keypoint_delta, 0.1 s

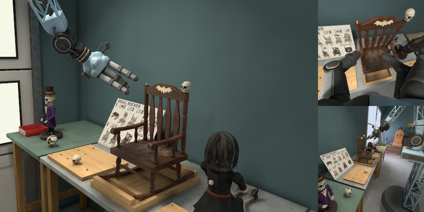R -154 169 1203, 70 61 37, 50 -6 -86, 60, tips 0 -43 176, 30 125 157, 0 41 178, -30 125 157. Camera 589, 1 21 98, 100 -4 0

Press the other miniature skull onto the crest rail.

R460529518496501505501501497t500499500i500500500m500500500r500500500
